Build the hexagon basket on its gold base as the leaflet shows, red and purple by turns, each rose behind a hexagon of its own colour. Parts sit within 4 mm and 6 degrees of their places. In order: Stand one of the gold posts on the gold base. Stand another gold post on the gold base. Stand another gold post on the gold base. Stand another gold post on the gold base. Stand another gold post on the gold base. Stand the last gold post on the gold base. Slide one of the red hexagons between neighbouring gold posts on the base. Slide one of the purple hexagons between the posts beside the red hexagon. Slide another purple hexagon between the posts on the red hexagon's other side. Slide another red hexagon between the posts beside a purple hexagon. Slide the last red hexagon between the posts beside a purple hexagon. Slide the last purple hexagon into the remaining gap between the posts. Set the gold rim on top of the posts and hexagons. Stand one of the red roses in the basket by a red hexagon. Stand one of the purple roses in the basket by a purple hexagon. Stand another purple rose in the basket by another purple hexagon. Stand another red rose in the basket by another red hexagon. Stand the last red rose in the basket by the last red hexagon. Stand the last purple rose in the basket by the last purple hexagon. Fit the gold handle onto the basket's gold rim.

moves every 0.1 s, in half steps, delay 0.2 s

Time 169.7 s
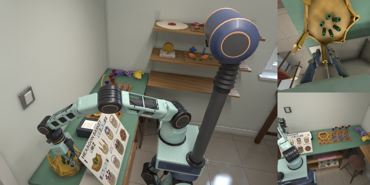C533 R429713396535594497507500600030e478601390

R500472500
R500442500
R500414500
R502406508500500500504
R499420543500500502500
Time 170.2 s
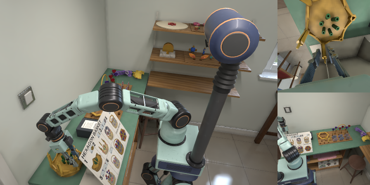C533 R429705396535594497507500600030e481594390

R498442586501500504500
R501472615499500506500e507474541
R505496628500502510500
R508508629503502512500
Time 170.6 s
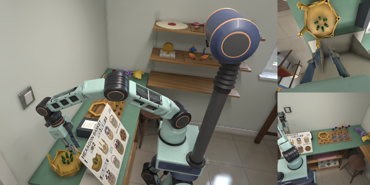C533 R428689408532595497507500600034e484586397

R511506633503502514500
R516506630501502516500
R520506631503502516500
R526506627504502518500e513482548
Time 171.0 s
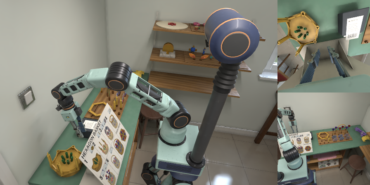C533 R430690437522597497509501600034e486581410

R530508629504504518500
R536506627504504518500
R538506625502502518500
R542506624502502518500
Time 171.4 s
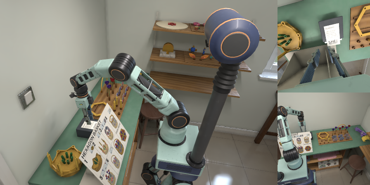C533 R436692465510600498511501599034e489577422

R547506621504502518500
R550506618504504518500e524494564
R557506621503504516500e523498569
R561508618503502514500e528502572
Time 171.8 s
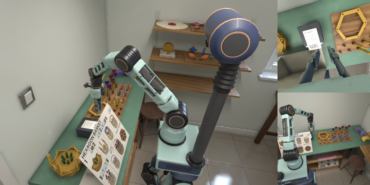C533 R445694491496600499513501599034e495575437

R561508611503502512500e530506573
R561506599502502510500e529510567
R557504592502502508500e527512560
R546508572e521514549
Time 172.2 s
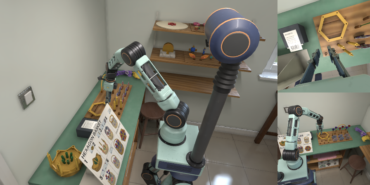C533 R458695517486599501515501599034e501577453

R537512555500500502500e512516538
R522518534
R507520515
R499514504
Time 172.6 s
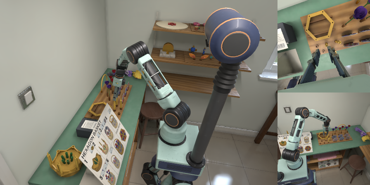C533 R467697531483598501515502599034e504580463

hold
R500500500
hold
R498506500
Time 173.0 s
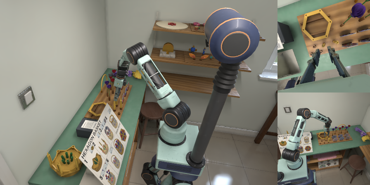C533 R467699532483598501515502599034e503581463

R492540502
R486578503
R484598501
R484590501502500502494
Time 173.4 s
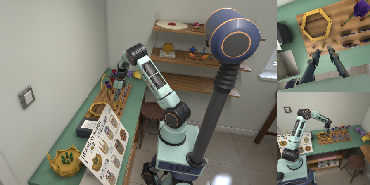C533 R466708533483599501515502599034e501586467

R490558502502500502500
R496530501
hold
R500502498
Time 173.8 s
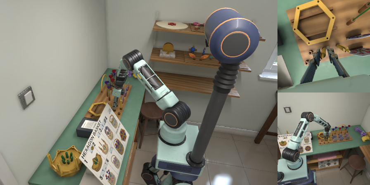C533 R463722533483598501515501599028e498594471

hold
R500500498500500500472
hold
R500500500
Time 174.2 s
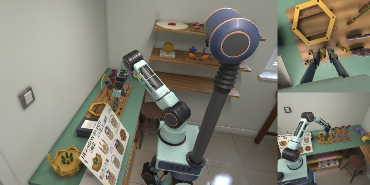C533 R463722533482598502515501599027e498594471

hold
hold
hold
hold
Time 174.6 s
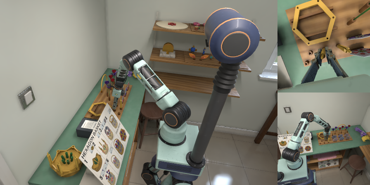C533 R463722533482598502515501599014e498594471

hold
R500466500
R498430498e504464471
R493400487500504500500
R484392473500508498500
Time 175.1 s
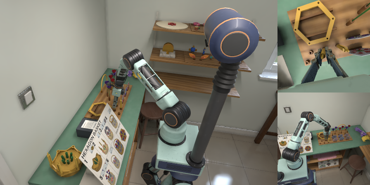C533 R463715533482598502515501599014e499590468

R466404446500514498500
R448426419500520500500
R437458399500524498500
R433482392498526498500
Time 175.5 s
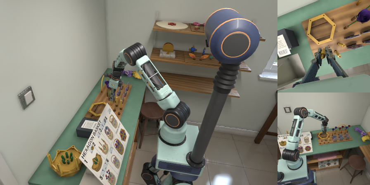C533 R456695521482598504525500597014e500577453

R429502389498528500500
R428510387500530500500e467500413
R430514386500532500500e464508410
R430516388500534500500
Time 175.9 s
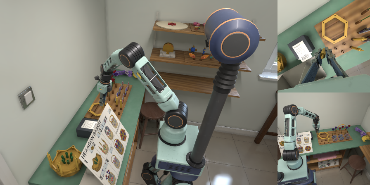C533 R442694497484599507545501589014e494574434

R433516390500534500500
R430514388500532500500
R430516388500532500500
R431516390500532502500
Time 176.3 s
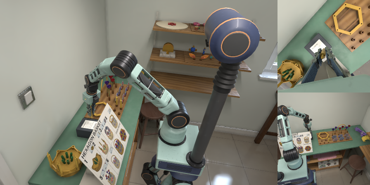C533 R427697473488599511566500575014e488578415

R431516390500530502500e477548415
R431514390500528500500
R428516387500526500500
R431516390498524502500
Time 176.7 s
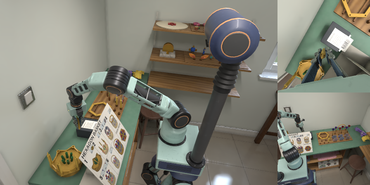C533 R412700449491599514581499558014e482589397

R439514401498520502500
R446512412498514502500
R454514428
R466518446498502500500
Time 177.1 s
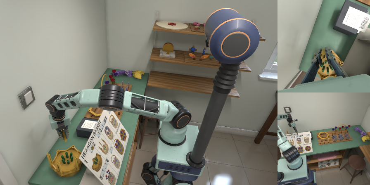C533 R399703427493599515589499545014e479600387

R479522470
R491522488
R498514498500500502500
R500504500
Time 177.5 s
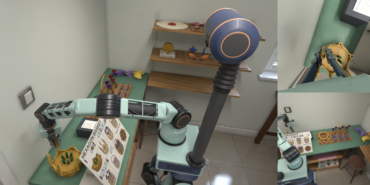C533 R394708419494599515590499544014e476607385

hold
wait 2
R500502500
R500504500
R500508500
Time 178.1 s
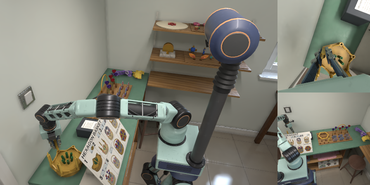C533 R394708419493599515590499544014e477607385

R500510500
R500512500
R500512500
R500514500
